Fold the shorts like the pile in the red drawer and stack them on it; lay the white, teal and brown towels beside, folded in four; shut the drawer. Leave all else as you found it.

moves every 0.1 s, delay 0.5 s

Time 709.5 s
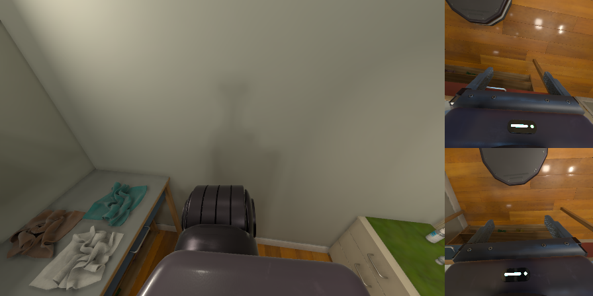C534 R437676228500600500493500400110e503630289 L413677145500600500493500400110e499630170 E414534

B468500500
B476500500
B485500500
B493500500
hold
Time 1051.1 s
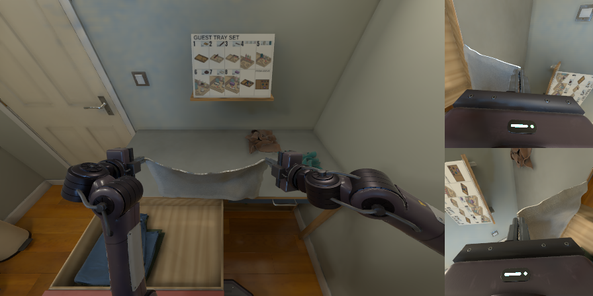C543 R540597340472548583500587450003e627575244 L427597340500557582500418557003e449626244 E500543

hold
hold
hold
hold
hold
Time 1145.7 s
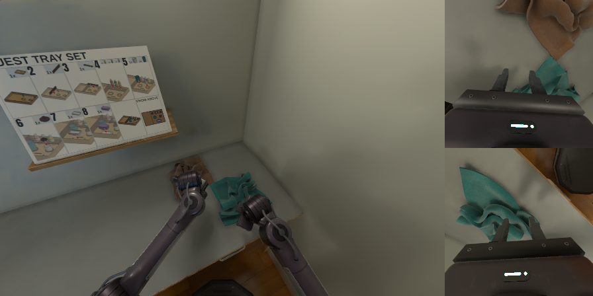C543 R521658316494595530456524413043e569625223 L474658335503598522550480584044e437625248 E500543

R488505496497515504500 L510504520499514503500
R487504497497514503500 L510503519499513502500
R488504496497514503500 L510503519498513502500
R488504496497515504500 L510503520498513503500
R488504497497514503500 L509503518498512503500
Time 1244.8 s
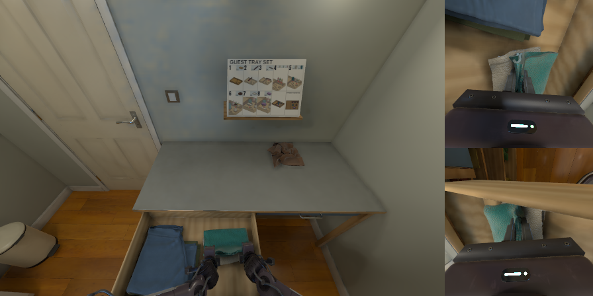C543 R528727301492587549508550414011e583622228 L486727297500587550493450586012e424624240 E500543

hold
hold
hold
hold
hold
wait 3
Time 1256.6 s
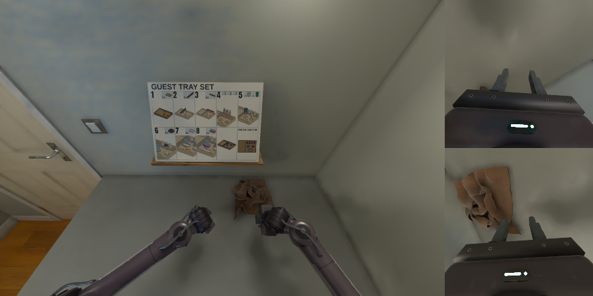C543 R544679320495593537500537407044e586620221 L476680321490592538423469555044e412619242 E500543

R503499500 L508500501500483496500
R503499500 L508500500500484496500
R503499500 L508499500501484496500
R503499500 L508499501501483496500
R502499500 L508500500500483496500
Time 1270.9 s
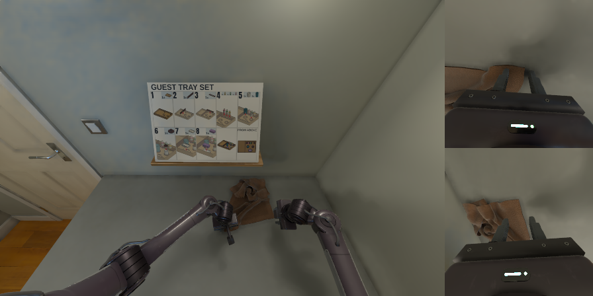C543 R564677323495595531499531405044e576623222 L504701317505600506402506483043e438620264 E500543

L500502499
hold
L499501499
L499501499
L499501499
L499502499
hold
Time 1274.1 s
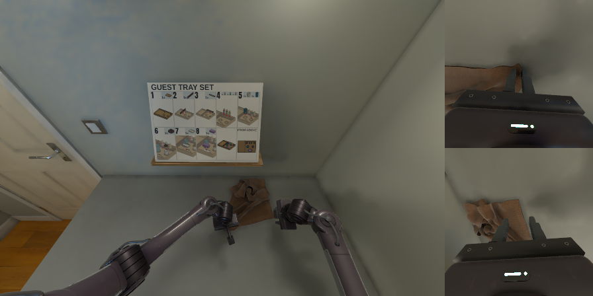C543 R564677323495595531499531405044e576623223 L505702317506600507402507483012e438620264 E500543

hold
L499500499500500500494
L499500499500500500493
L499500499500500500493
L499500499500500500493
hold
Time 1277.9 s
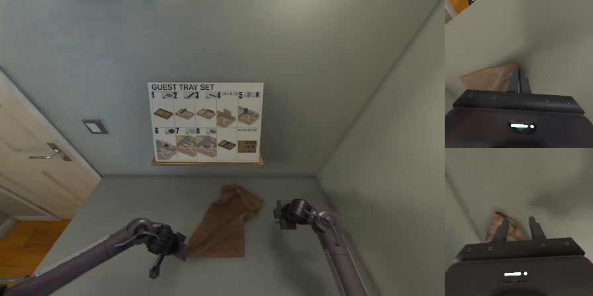C543 R564677323495595531500531405044e577623223 L459690289522597506413517546003e386599241 E500543

L473499483500508500500
L474500483500508500500
L474500484500509499500
L473499483500509499500
L475499484500508499500
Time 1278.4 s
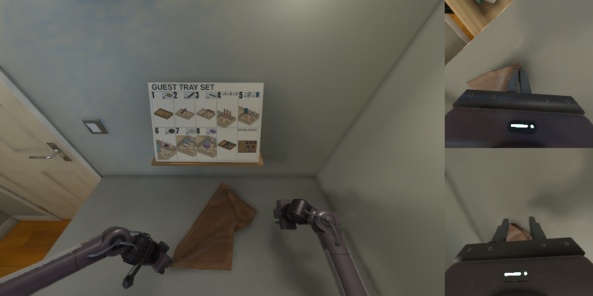C543 R564677323495595531500531405044e577623223 L444690281525597502423519561003e377585237 E500543

L485500490500505500500
hold
hold
hold
hold
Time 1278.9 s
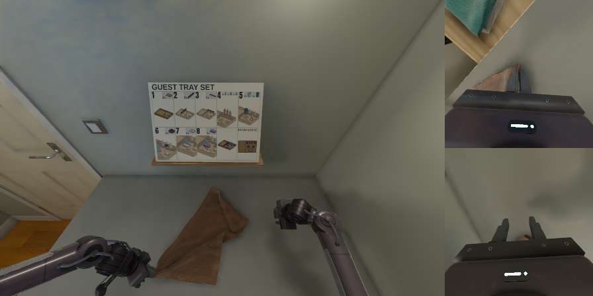C543 R564677323495595531500531405044e577623223 L429690272526597498434520573003e372571234 E500543

hold
L502499499
hold
hold
hold
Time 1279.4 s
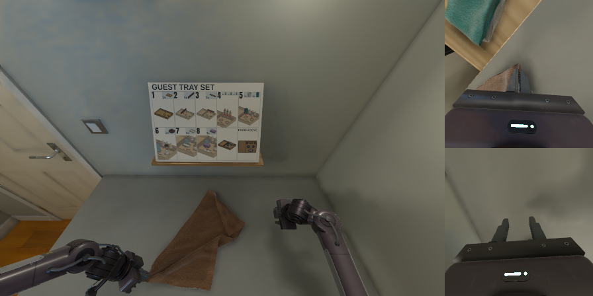C543 R564677323495595531500531405044e577623223 L425690270526597496437520575003e371569234 E500543

B500500504
B501500516
B501499532
B502499547
B502499558
B502499564
B502499565
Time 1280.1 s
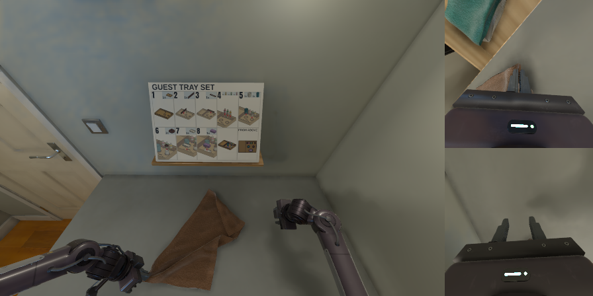C543 R564677323495595531500531405044e577623223 L425690270526597496437520575003e371569234 E500543

B503499561
B502499554
B502499542
B501499527
hold
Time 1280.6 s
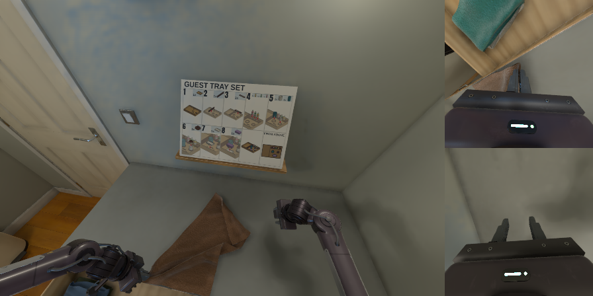C543 R564677323495595531500531405044e577623223 L425690270526596496437520575003e371569234 E500543

hold
hold
hold
hold
hold
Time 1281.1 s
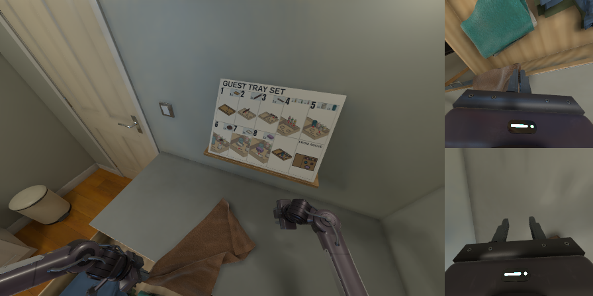C543 R564677323495595531500531405044e577623223 L426690270526596496438520576003e371569234 E500543

R484501508498493499500
R467502516495487498500
R461502520495485497500
R460502520495484497500
R461502518495484497500
R462502517495484497500
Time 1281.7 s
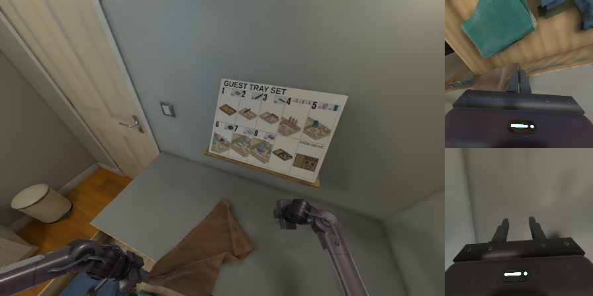C543 R564677323495595531500531405044e577623223 L426690270526596496437520576003e371569234 E500543

R463502517495484497500
R463502518495485497500
R465506517496485496500
R501500500500500500500
hold
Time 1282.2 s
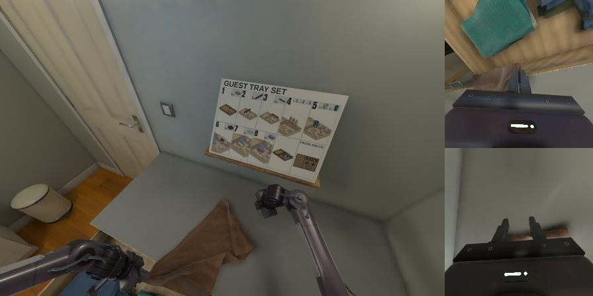C543 R543679333493598520528521406044e569625243 L426690270526596496437520575003e371569234 E500543

hold
hold
hold
R501500499
R498504496500499499500 L499499497
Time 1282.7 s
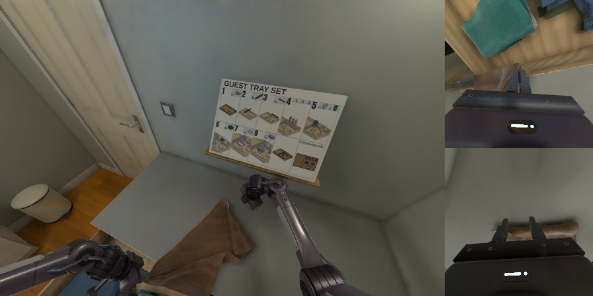C543 R531680340494599513545514412044e563623257 L426690270526596496438520576003e371569235 E500543

R494508492500497498500 L497499495
R493509489500496497500 L495499492
R493508488501496497500 L495499491
R492508489501496497500 L496499492
R492509491500495497500 L496499493
R487506498499494497500 L497500494
R481503505499493497500 L498500495
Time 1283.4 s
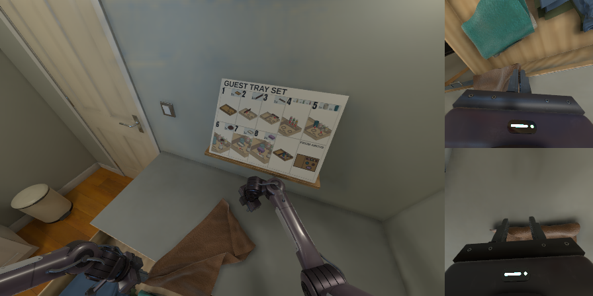C543 R529682337495599512548513413044e564623255 L425690268526597496437520575003e371568234 E500543

R478502507498493498500 L497499495
R478502507498493498500 L497499495
R479502507499493498500 L498499494
R479502507499493498500 L498499494
R479502507499492498500 L498499495
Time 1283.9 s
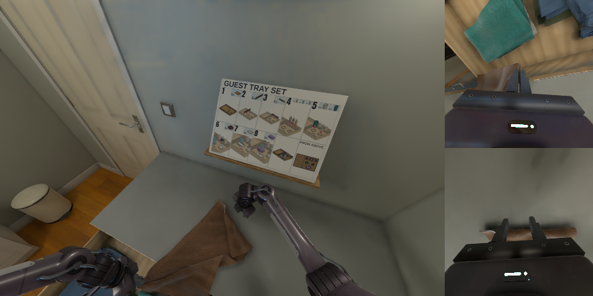C543 R523687334501599512556510418044e567623257 L422690265526596496438520576003e370564234 E500543

R479502507498492498500 L498499495
R478502507498493498500 L497499495
R478502507499493497500 L497500495
R479502507499493497500 L497500494
R480501506499493498500 L498499494
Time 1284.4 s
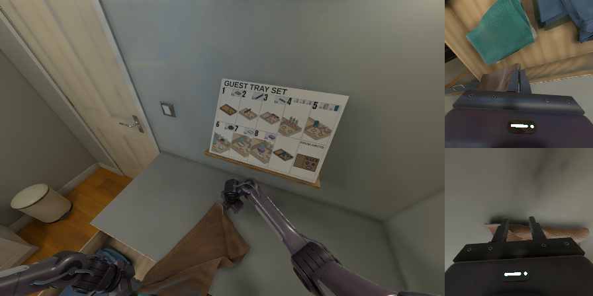C543 R511689338504599509567504426044e560619267 L420690262526596496437520576003e370562234 E500543

R489500503
R498499500500499500500
L501499499
hold
hold
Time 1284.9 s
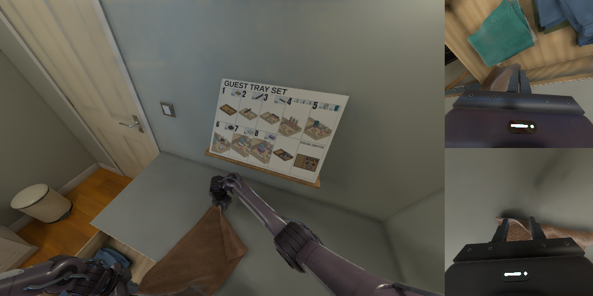C543 R499691343508599507578498437044e549611278 L419690260526596496437520576003e370560234 E500543

hold
hold
R502499498
hold
hold
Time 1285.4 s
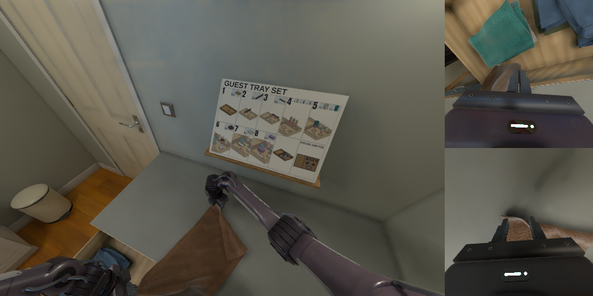C543 R496691344509599506580497440044e546609280 L418690259526596496438520576003e370559234 E500543

hold
hold
hold
hold
L504496508501502501500
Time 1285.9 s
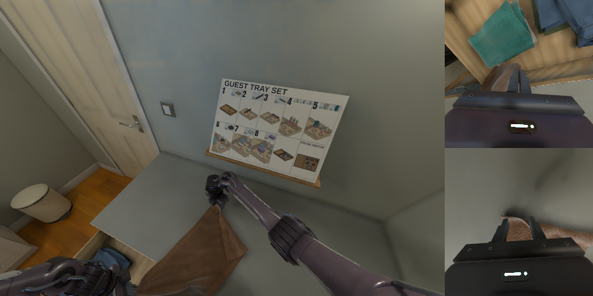C543 R496691343509599506580497440044e546610280 L418690259526596496438520576003e370559234 E500543

L507492518502504503500
L508491521502505503500
L509491522502505503500
L509492521502505503500
L508492521503505503500
L508491521503505503500
L509491521503505503500
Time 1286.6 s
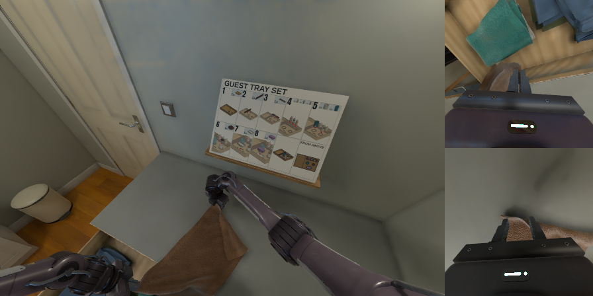C543 R496691344509599506580497440044e546610280 L420688264524597497440517578003e370561234 E500543

L509492521502505503500
L508492520502505503500
L505495512
L502498503501501500500
L501499499501501500500
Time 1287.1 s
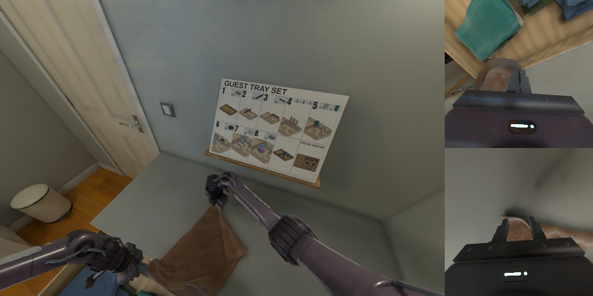C543 R496691343509599506580497440044e546610280 L424684276519598499447511584003e371567235 E500543

hold
hold
hold
hold
hold
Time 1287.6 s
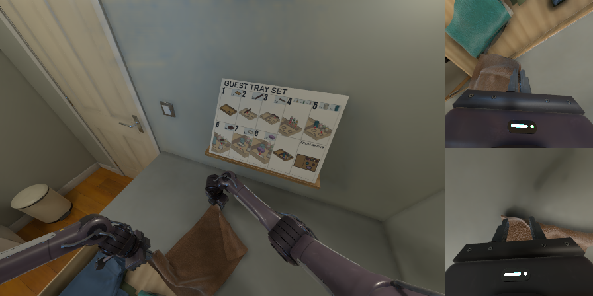C543 R496691343509599506580497440044e546610279 L427681284515599500452507588003e373573237 E500543

hold
L500498499
R501498499e499507500 Le499502501
Re499513499 Le498505501
Re499516498 Le498506501
R501498499e498516499 Le498506501
Re497518499 Le498506501
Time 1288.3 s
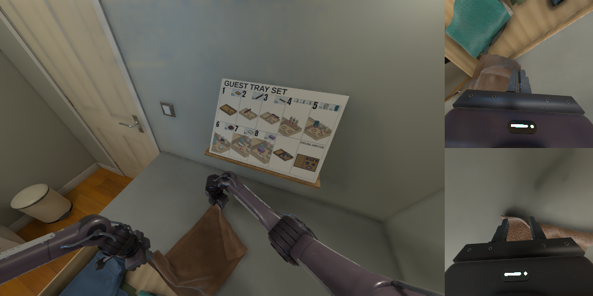C543 R496691343509599506580497440044e546610279 L427681284515599501453507588003e373573237 E500543

Re495519498 Le498507500
Re494519498 Le498507500
R501499499e494518499 Le498507501
Re493515499 Le499506501
Re494512499 L501500499e499506500
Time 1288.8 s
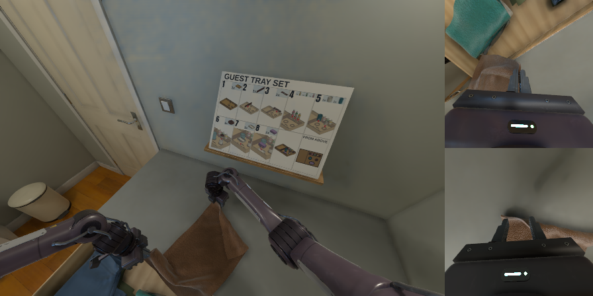C543 R496683343509599507580497440044e546610278 L427674284515599501453507588003e372567237 E500543

R501500499
Re498503501 Le500504500
hold
hold
hold
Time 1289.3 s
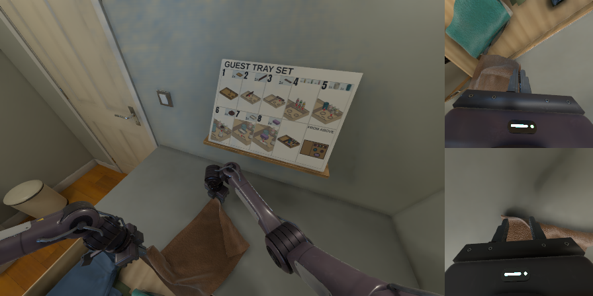C543 R496674343509599507580497440044e544611276 L427664284515599501453507588003e370560237 E500543

hold
hold
hold
hold
hold
R492504500499497500500
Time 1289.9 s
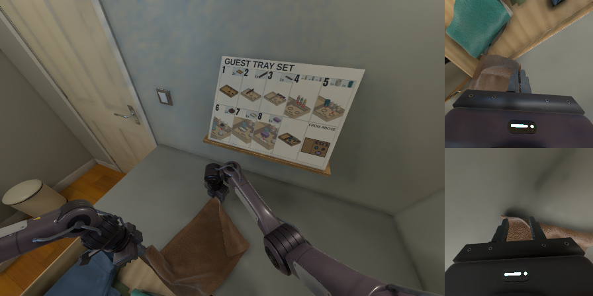C543 R496672343509599506580497440044e543612275 L427662284515599501453507588003e370559237 E500543

R484508502498494500500
R481509503499494500500
R483509503499495500500
R491509501499497500500
R500509499
R503509498499500501500
R503509498
R502505498
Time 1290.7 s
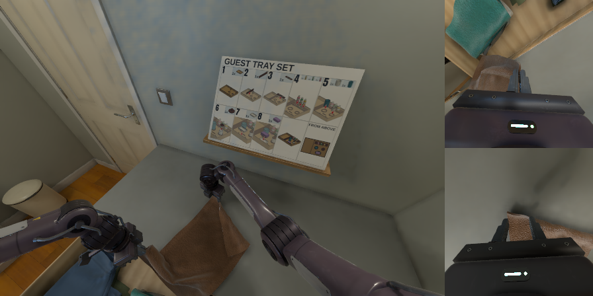C543 R490676345509599505584495445044e540608280 L427662284515599501453507588003e370559237 E500543

hold
hold
hold
hold
hold
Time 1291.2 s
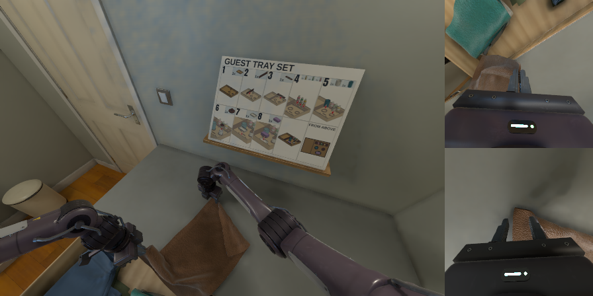C543 R488681345509600503585494448044e539605283 L427662284515599501453507588003e370559237 E500543

R503501500500507501500
R504502501500512501500
R503501500500509500500
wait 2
R501499499
R501501499
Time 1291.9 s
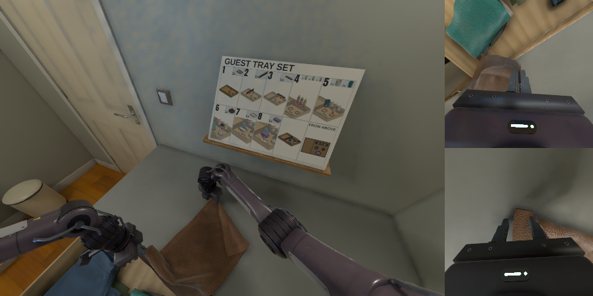C543 R488682345508600503583495444044e539605282 L427662284515599501453507588003e370559237 E500543

R501502499
R501502499
R501502499
R502502499
hold
hold
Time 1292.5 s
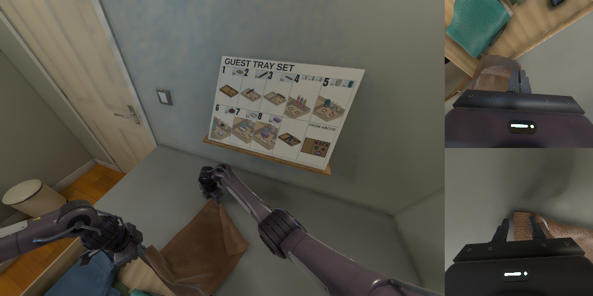C543 R489683346508600502578495438044e539605282 L427662284515599501453507588003e370559237 E500543

hold
R502503499
hold
R502502499
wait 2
R501502499501500501485
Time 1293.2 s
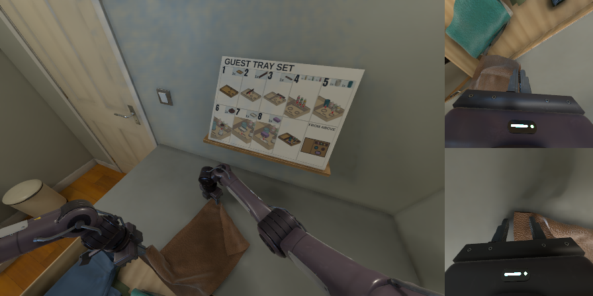C543 R489683346508600502578495438044e539605283 L427663284515599501453507588003e370559237 E500543

hold
R502502499500500500500
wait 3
R501502499501500501490
R501502499501500501490
R501503498500500500490
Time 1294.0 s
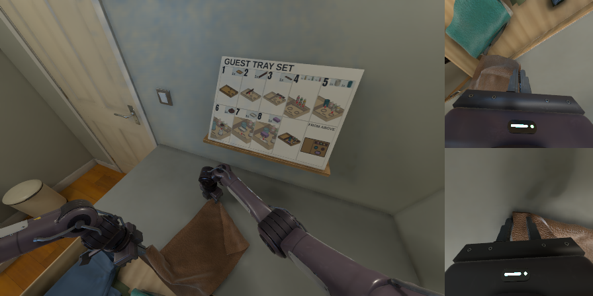C543 R489683346508600502578495438030e538605283 L427662284515599501453507588003e370559237 E500543

R501503498500500500490
R502503497500500500493
R502503497500500500493
R502503497500500500493
hold
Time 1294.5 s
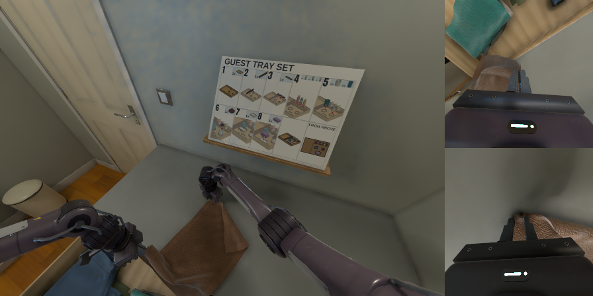C543 R489683346508600502578495438022e539605283 L427663284515599501453507588003e370559237 E500543

R501504497500499501495
R501504497
R501503497500500500500
R501503497
hold
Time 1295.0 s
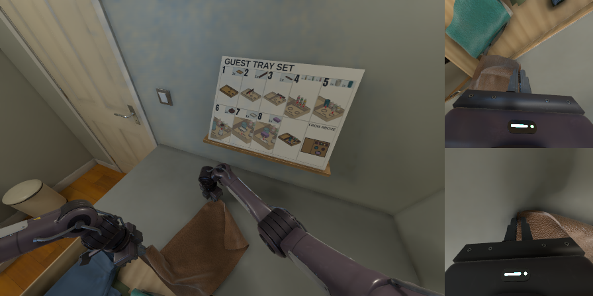C543 R489683346508600502578495437009e539605283 L427662284515599501453507588003e370559237 E500543

hold
hold
hold
Re498490510
Re497484516
Re496483515
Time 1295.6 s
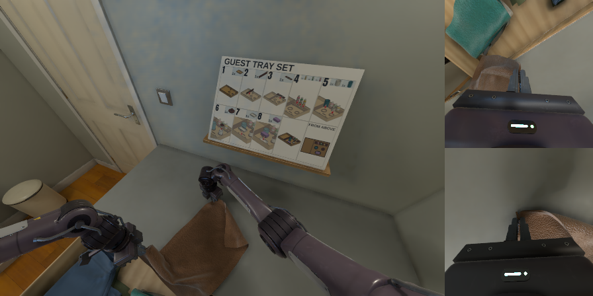C543 R489683346508600503578495438005e539605283 L427662284515599501453507588003e370559237 E500543

Re495483513
Re493483512
Re492483510
Re491484508
Re490485507
Re489486506
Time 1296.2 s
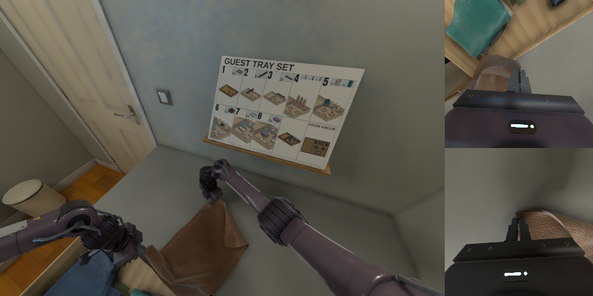C543 R489683346508600503578495438005e538600288 L427662284515599501453507588003e370559237 E500543

Re488487504
Re488488502
Re488490501
Re488491500
R501500496500501501500 L500498500
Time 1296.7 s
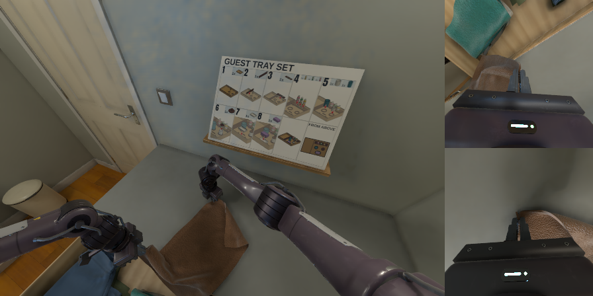C543 R489683346508600503578495438005e535591293 L427662284515599501453507588003e370559237 E500543

R501494492502502502500 L497495501502500502500
R502487488503503502500e532504509 L495491501503500504500
R504482487503504502500 L495490500503500504500
R503481488503504502490 L494490500504500504500
R502482488503504502500 L494491501504500504500
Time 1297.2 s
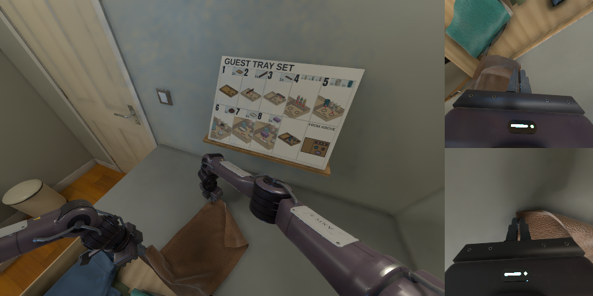C543 R489683346508600502578495437005e531585295 L427662284515599501453507588003e370559237 E500543

R501483488503504502500 L494492501503500504500
R501483489503504502500 L494491502503500503500
R502481490504505503500e516496503 L493490503504501503500
R505480488506507504500e522491505 L491489504505503504500
R507479487507508505500e526490504 L489488506506504504500
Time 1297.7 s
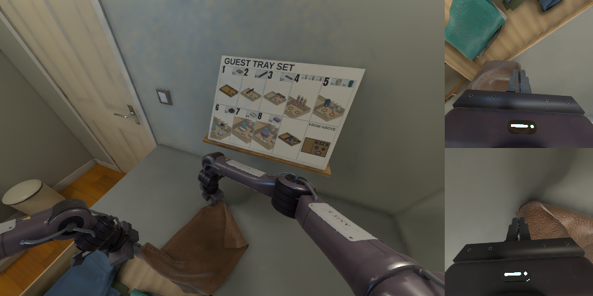C543 R489675341505600508574502432005e546587299 L423658285509599506452499588003e370553236 E500543

R507478486508509506500e525490503 L489487507506505504500
R506478486508510506500e522489503 L489487507506505504500
R506479486508509506500e518487504 L489488507506505504500e503482495
R506479487507509506500e516485504 L489488508507506503500e504482493
R506478487507509506500e513484504 L489487507507505503500e505481493
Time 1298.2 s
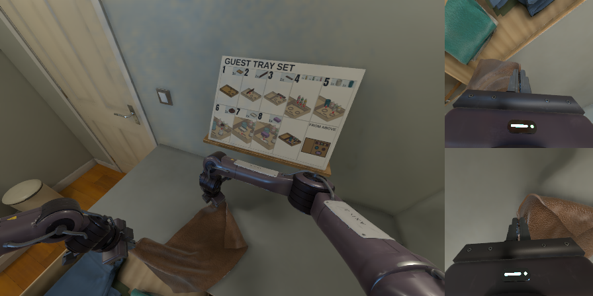C543 R491665335500599517566512426004e558585300 L419653287503599513455489589003e370545235 E500543

R507478486508509506500e510482504 L489487507506505504500e505481495
R508478486508510505500e506481505 L489487507506505504500
R507478487508510506500e504480505 L489487507506505503500
R506478487508509506500e500479505 L489487507506505503500
R506482489507508505500e497481505 L491489506506504503500
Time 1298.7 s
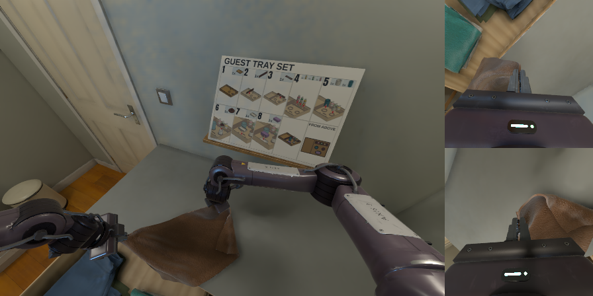C543 R494653328493595532549531419004e571579302 L412646292498597525465476591003e372533233 E500543

R504490494e497492502 L496494503503502502500
Re499500500 L500498500501501501500
hold
hold
hold
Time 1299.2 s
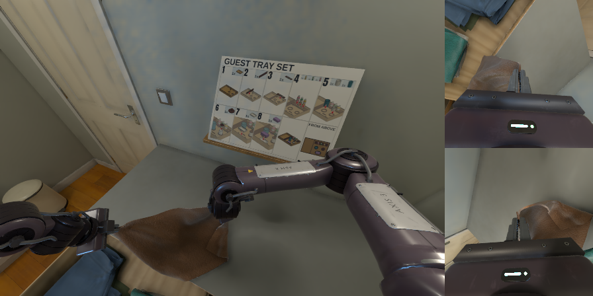C543 R497641321490587547531548418004e574568304 L405639297495593535476464590003e376522229 E500543

hold
R501500498 L501499498
R501500498
hold
hold
R501498499 L501498499
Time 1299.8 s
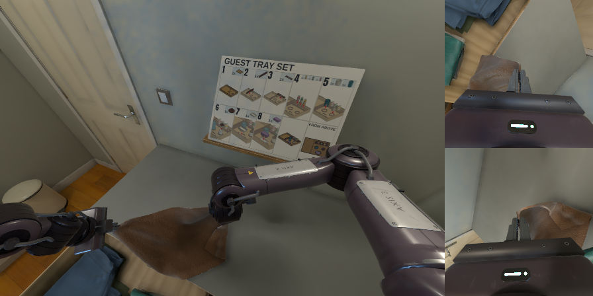C543 R498639320490587549528550418004e574565305 L405639297494593537477462590003e377520228 E500543

R501493499e498493501 L501493499e499497501
R501486499e498486501 L501486499e499489501
R501480498e498482500 L501479498e500483500
R501475498e499479501 L501474498e501479498
R501476499e499479500 L501476499e500480500
R501479499e499480500 L501479499e499482502
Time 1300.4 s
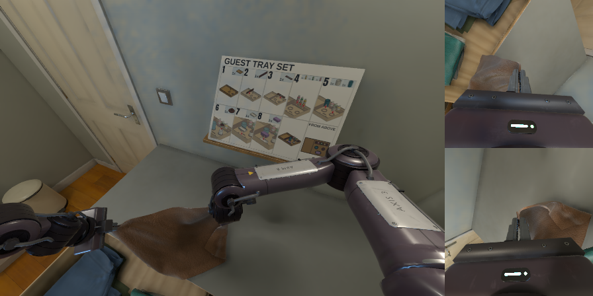C543 R498639320490587549528550418004e574566305 L405638297494593537477463590003e377520228 E500543

R501480500e499481500 L501480499e498483502
R501480500e499480500 L501479499e498482502
R501478499e499479500 L501478499e499481501
R501478498e499480500 L501478499e499481501
R501479498e499480500 L501479499e499482501
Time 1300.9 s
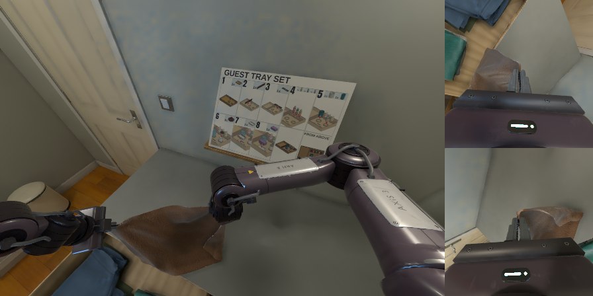C543 R497638320490587549528550418004e573565305 L405637297494593537477463590003e377519227 E500543

R501483499e499482500 L501482499e498485503
R501489499e500487499 L501489499e496490504
hold
hold
hold
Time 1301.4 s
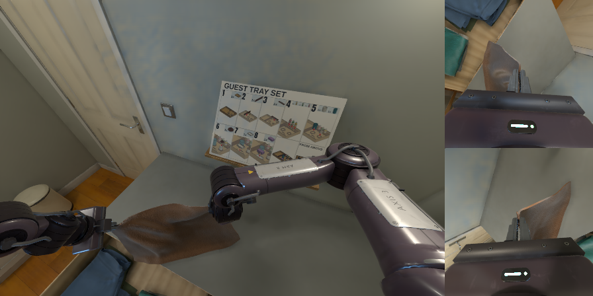C543 R497638320490587549528550418004e573566305 L405637297494593537477463590003e378520227 E500543

hold
hold
L501498498
B499500499
B494502497
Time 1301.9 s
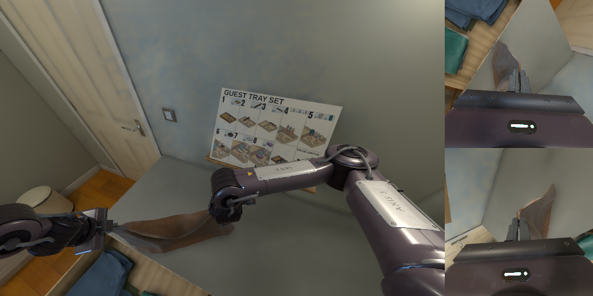C543 R497640320490587549528550418004e574565305 L405639297494593537477463590003e377520228 E500543

B485505494
B474508489
B464511485
B455514482
B448516480
